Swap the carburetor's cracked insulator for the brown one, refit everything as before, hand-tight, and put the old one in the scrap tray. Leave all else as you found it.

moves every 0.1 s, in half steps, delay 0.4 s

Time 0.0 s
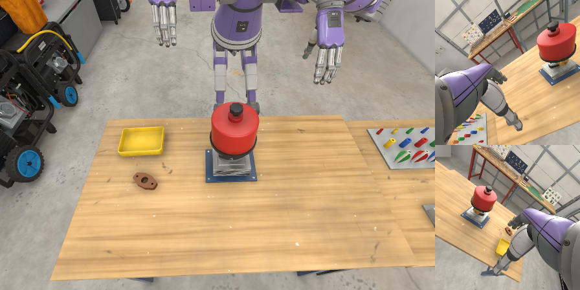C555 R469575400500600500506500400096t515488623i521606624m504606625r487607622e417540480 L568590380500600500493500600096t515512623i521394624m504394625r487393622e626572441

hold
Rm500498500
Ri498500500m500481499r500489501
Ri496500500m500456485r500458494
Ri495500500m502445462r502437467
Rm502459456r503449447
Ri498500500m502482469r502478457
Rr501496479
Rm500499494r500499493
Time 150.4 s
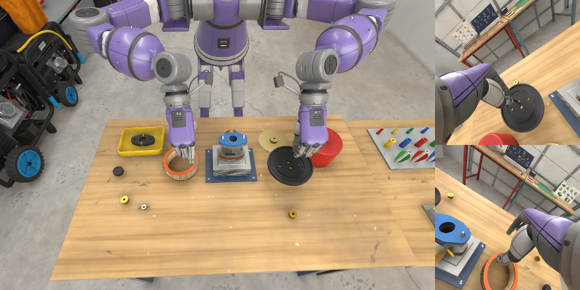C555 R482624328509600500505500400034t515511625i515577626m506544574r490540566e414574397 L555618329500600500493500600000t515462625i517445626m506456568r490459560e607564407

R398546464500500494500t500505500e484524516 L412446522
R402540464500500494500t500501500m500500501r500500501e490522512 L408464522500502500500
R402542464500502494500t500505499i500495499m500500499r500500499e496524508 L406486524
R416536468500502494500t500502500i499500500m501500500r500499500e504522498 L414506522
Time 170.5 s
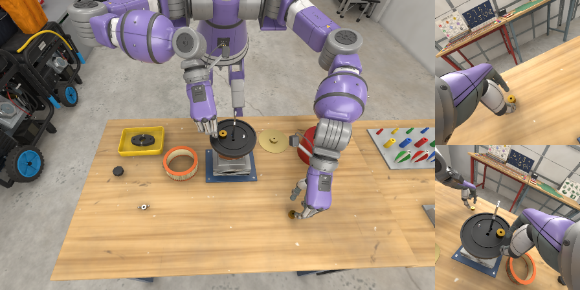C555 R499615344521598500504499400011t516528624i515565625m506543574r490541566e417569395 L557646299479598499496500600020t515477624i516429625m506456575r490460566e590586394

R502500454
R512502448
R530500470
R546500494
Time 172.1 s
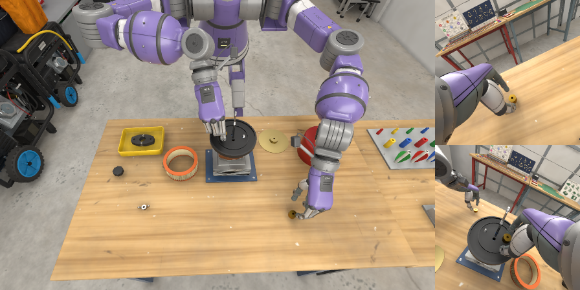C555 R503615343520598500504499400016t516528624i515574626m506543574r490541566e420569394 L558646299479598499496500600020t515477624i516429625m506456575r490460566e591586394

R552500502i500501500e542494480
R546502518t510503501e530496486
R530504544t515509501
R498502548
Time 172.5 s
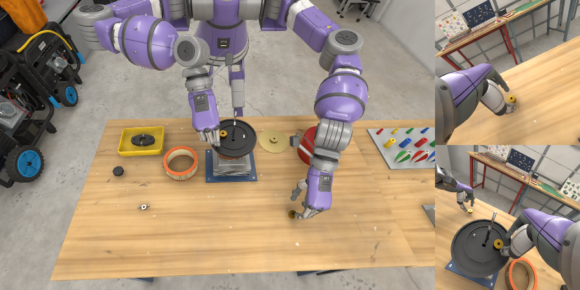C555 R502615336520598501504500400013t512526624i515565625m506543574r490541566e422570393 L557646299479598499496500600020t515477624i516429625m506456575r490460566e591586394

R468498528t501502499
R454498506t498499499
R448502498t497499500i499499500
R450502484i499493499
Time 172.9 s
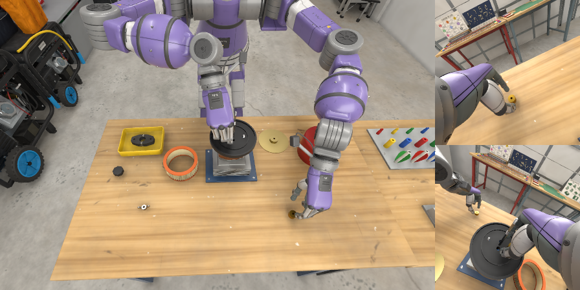C555 R510616340520598501505500400014t515526625i515566625m506543574r490541566e427568390 L557646299479598499496500600020t515477624i516429625m506456575r490460566e591586394

R476500460i499490499
R506500450i500496500
R532502472i500499500e536496480
R544502494i500501500e540490480
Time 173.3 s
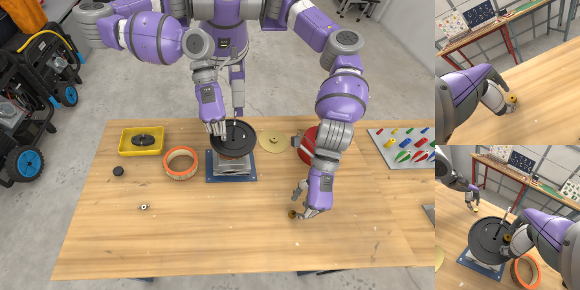C555 R503615343520598500504499400016t516528624i515574626m506543574r490541566e420569394 L558646299479598499496500600020t515477624i516429625m506456575r490460566e591586394

R550500502t504501500
R548500518t510502500
R532502546t517506500
R502502548t514510499
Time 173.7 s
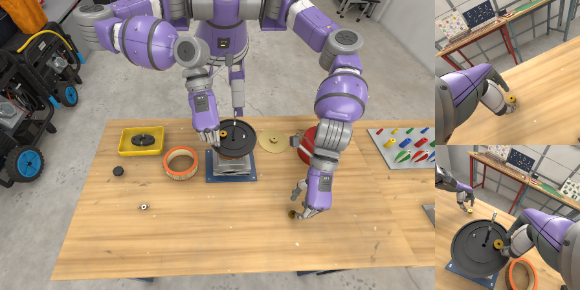C555 R502615336520598501504500400013t511526625i515565626m506543574r490541566e422570392 L557646299479598499496500600020t515477624i516429625m506456575r490460566e591586394

R468500528t502502500
R454498506t497500500
R448500498e460496522
R444502488
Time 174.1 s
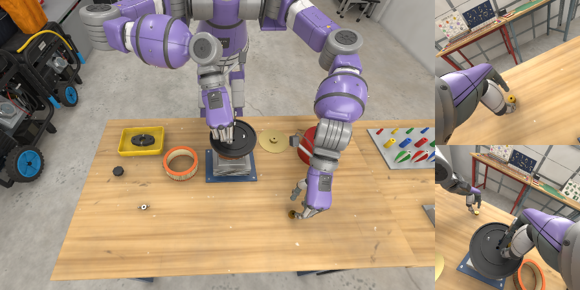C555 R509615338520598501505500400016t512524625i515566625m506543574r490541566e427569390 L557646299479598499496500600020t515477624i516429625m506456575r490460566e591586394

R454502476i496492498
R494500478i499491498 L496508496
R528500486i500498499 L504530484
R534500494500480500500 L506544482
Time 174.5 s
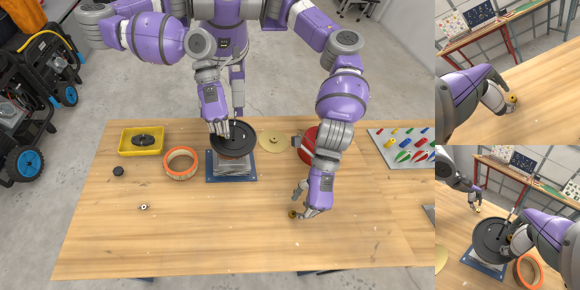C555 R507615344521598501506499400014t516528624i518570627m506543574r490541566e421569393 L558646299479598499496500600020t515477624i516429625m506456575r490460566e591586394

R522500498500442500500i500501501e496504502 L500540488
R506500496500426500500e482502510 L498528496
R502498496498450500500 L500516500
R502498498
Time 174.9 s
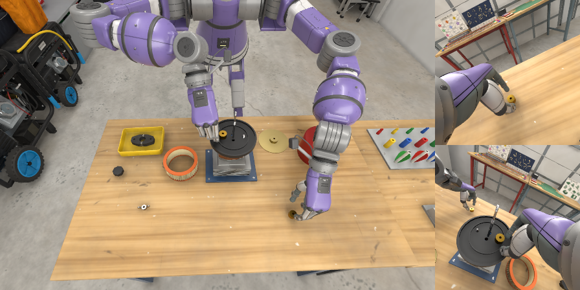C555 R501615340521598501504500400012t515528624i515565625m506543574r490541566e420569394 L557648298479598499496500600020t515477624i516429625m506456575r490460566e588588393

R500498500500498498500 L502500500
hold
hold
R500500500
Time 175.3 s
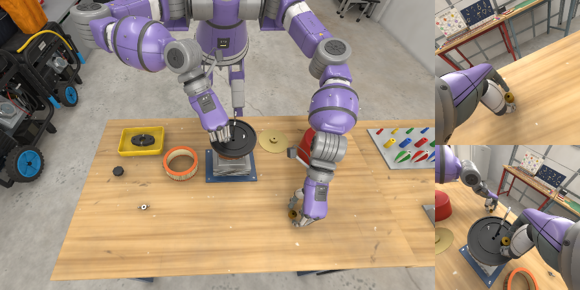C555 R504616339519598508540500408012t515528624i515566626m506543574r490541566e419570394 L557654297479598499496500600020t515477624i516429625m506456575r490460566e585592392

Ri500497499
Rt500504501i501493500
hold
Rt500504500i500499500
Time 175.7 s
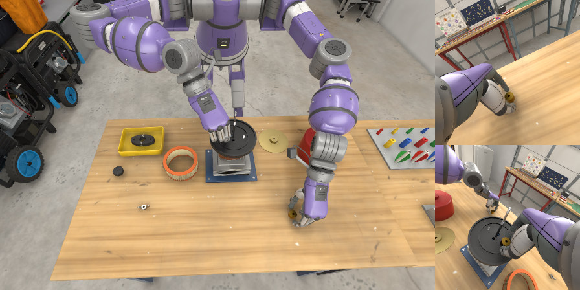C555 R505615339519598508542499409012t515527624i515566626m506543574r490541566e419570394 L557655297479598499496500600020t515477624i516429625m506456575r490460566e585592392

Rt500506498i500493498
Rt501514495i502485494m500500497r500500498
Rt502522492i504477491r500500497
R500500500500516502500i504477491m500500497
R500500502500538502500m500500497r500500497
R500500502500554500500t503514496i502485495m500500497r500500497
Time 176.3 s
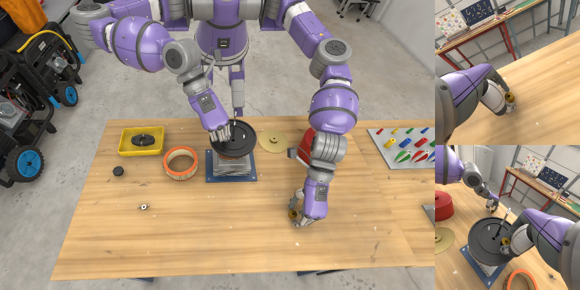C555 R505615339519598508542499409009t515529625i516563626m506543574r490541566e419570394 L557655297479598499496500600020t515477624i516429625m506456575r490460566e585592392

R498500502500558500500m500500497e522484490
R498500502500550500500t506515496m500500497r500500497
R500500502500534500500t506511498i501489497m500500497
R500500502500524500500t506510498i501490497m500500497r500501497
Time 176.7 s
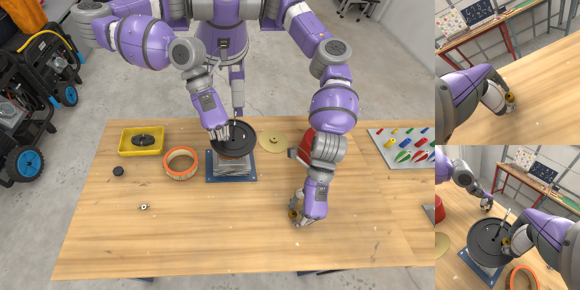C555 R505615339519598505527500404007t512531624i515562625m506544570r490541562e420569394 L557655297479598499496500600020t515477624i516429625m506456575r490460566e585592392

R500500502500520500500m500500497
R502500502500520500500t505512496i501488496
R500500502500520500500t505514496i502486495m500501498r499501499
R500500502500530500500t506516495i503484494e528488490
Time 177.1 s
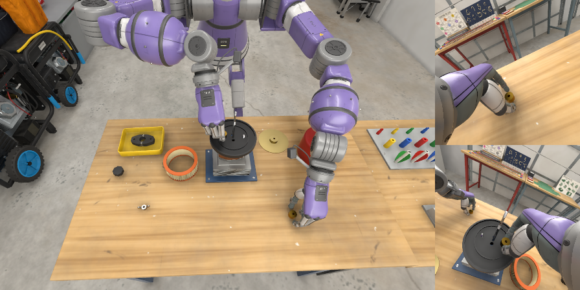C555 R504615339521598499496500400007t513530624i516561626m507544566r490541558e424567392 L557655297479598499496500600020t515477624i516429625m506456575r490460566e585592392

R500500502500546500500t506518494i503482493m500501499r500501499
R502500502500556500500t507521493i503480492
R500500500500500500500t508522492i502478491
Rt511521492
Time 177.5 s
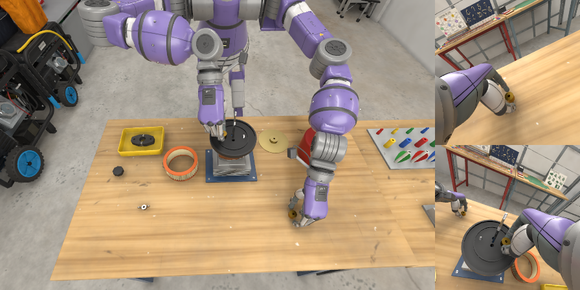C555 R505615339521598496482500402007t513531624i516561625m507544563r490542557e426566391 L557655297479598499496500600020t515477624i516429625m506456575r490460566e585592392

Ri504479492
Rt510522492
hold
Rt509521493
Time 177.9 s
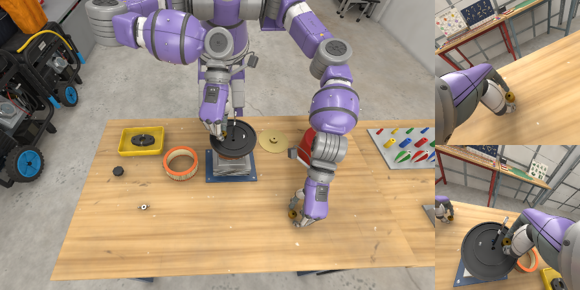C555 R505615339520598493468500405006t511531624i515561625m507545563r490543556e432565389 L558655296479598499496500600020t515477624i516429625m506456575r490460566e585592392

Rt504510498i500490497 Lt500496500i500504500
Rt499500500i499500500
Rt499499500i499501500 Li500504500
Rt500499500i499502500 Lt500497500i500504500
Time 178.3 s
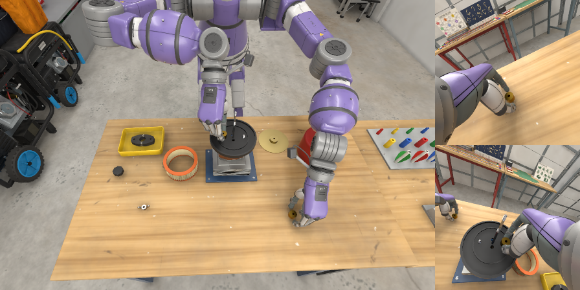C555 R504615340520598493470500405006t513532623i518561625m507545563r490543556e430566389 L557655297479598499496500600020t515477624i516429625m506456575r490460566e585592392

Rt501498500i500502500 Li500504500
Rt501497500i500503500 Lt500497500i500504500
Rt502492500i499508500m500499505r500499504 Lt500497500i500505500
Rt502494500m500498507r500499505 Lt500497500i500505500
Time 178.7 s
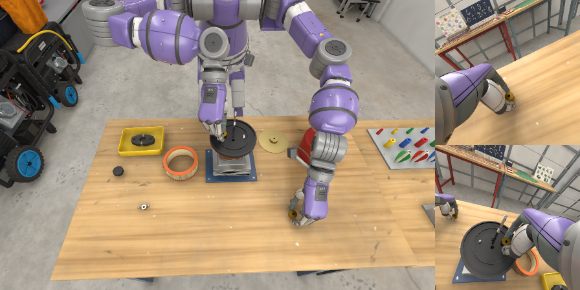C555 R505615340520598493470500405009t511530624i517563626m507545563r490543556e430566389 L557655297479598499496500600014t515474624i516433625m506456575r490460566e585592392

Rt502496500m500498508r500499506 Lt499499501i499500500
Rm500500506r500499505 Lt500497499i500504498m500500499
Ri499500500m500501504r500499505 Lt500492498i501508497m500500497r500500498
Rm500501503 Lt501489496i502511496r500500497
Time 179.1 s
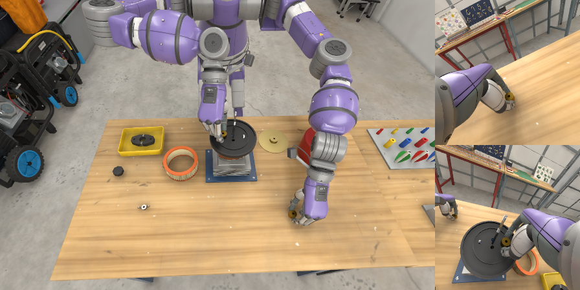C555 R505615340520598493469500405017t513524624i516568626m507544565r490542558e430566389 L557655297479598499496500600009t516471624i516438626m506456575r490460566e585592392

R500488500 Lt501489497m500500497
R500468500e502476504 Lt501489497i502510497m500500497r500500497
R500464500 Lm500500497r500500497
Lm500500497
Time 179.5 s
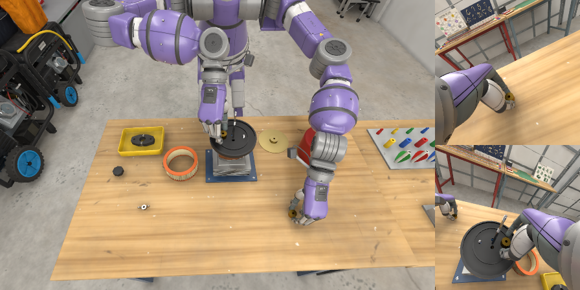C555 R505615340520598493469500405020t514522624i515572626m507543573r490541565e430566389 L557655297479598499496500600008t515471624i515439625m506456573r490460565e585592392

L500500500m500500497r500500497
R500500500
Ri500497500 Lm500500497r500499497
R488494506498498502500t501504501i500495500 L500484502
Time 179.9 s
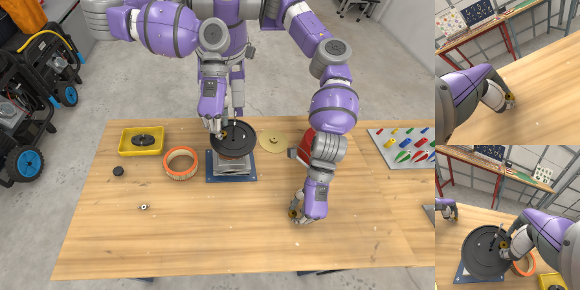C555 R504610340520598493469500405020t514522624i515571626m507544574r490541566e430562390 L557655297479598499496500600008t515470624i516439625m507456569r490460561e585592392

R470488514496494504500 L498462504i501510497m500500497r500499498
R446494524494488508500t501504500 L486438516
R430512532494482512500t500503499i500495499 L470424534
R426540532492480514500t500502500i500499500 L458422550m500499499r500498499
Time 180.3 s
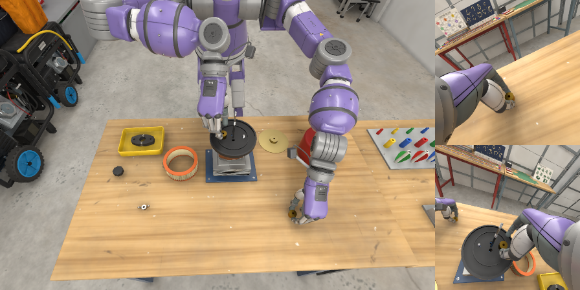C555 R504610340520598493470500405020t514522624i515570626m507544574r490541566e430562390 L557655297479598499496500600008t515470624i516439625m507456566r490459558e585592392

R434566528492480514500e436528538 L452424556e542446522
R440580526492480514500i500502500 L448424560e532446518
R442582526494482514500 L448426560
R444580526494484512500 L448426560
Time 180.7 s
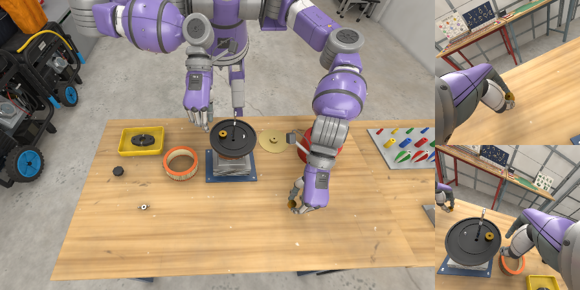C555 R493611345514599491479494402012t515527624i515565625m507544574r490541566e420563395 L553642301479598498496501600008t515470624i516439625m507456564r490459556e591585394

R446578526494484512500 L446426562
R454564520494486510500 L446426562
R466550516496490508500 L448424560e498454506
R480530510498494504500 L446428562e498454508
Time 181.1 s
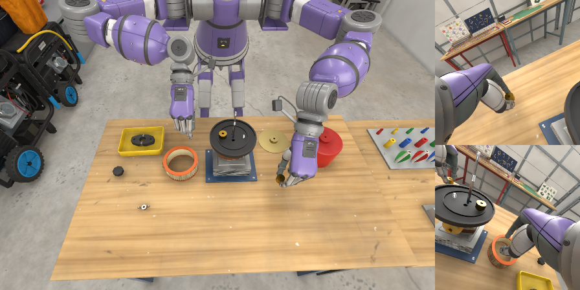C555 R480627350506599486493487401012t515528625i515566625m507544574r490541566e408569403 L543626313479598498495501600008t515470624i516439625m507455563r490457556e598575398

R492512504 L442438566e492458504
L444468564e490472500
L450506556
L466536540
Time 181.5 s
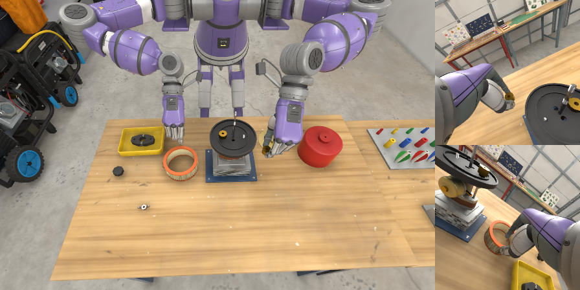C555 R471639354501599483503483402012t515528625i515566625m507544574r490541566e400577410 L532611326479598498495501600008t515470624i516439625m507455563r490457556e600566400

L484540518
L496530504
L500514500
hold
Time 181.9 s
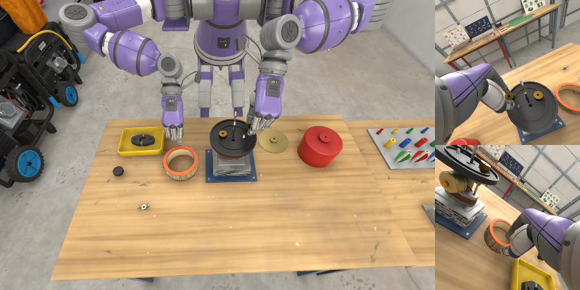C555 R471640354501599483504483402012t515528625i515566625m507544574r490541566e399578411 L521607339479598498496501600008t515470624i516439625m507455563r490457556e598560400

hold
L502502498500500502500
L504504498502500504500
L504508498
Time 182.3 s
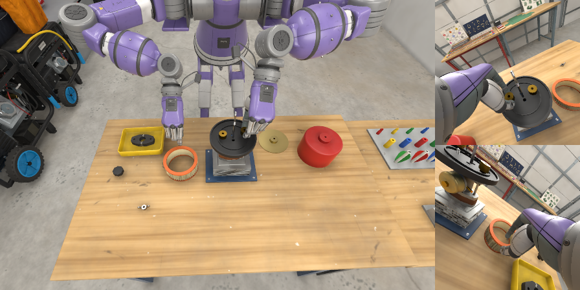C555 R471640354501599483504483402012t515528625i515566625m507544574r490541566e399578411 L520612340479598499496500600008t515470624i516439625m507455563r490457556e598563399

L500510500
L500510500
L500508500
L500508500
hold
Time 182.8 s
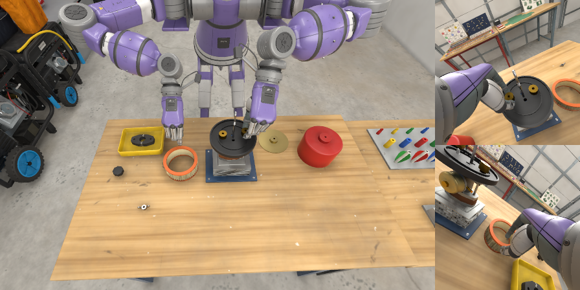C555 R471640354501599483504483402012t515528625i515566625m507544574r490541566e399578411 L521613339478597500496500600008t515470624i516439625m507455563r490457556e598564400

hold
L498498502
L500490502
L498488500
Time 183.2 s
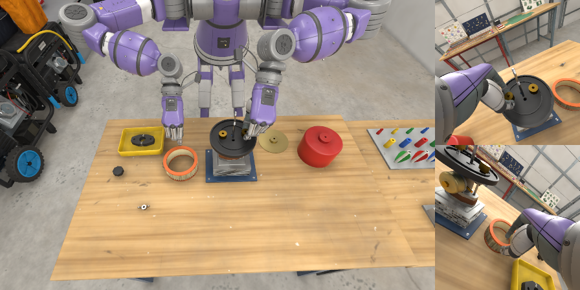C555 R471639354501599483504483402012t515528625i515566625m507544574r490541566e399578411 L521614339477597499496500600008t515470624i516439625m507455563r490457556e598565400

hold
L500498500
hold
hold
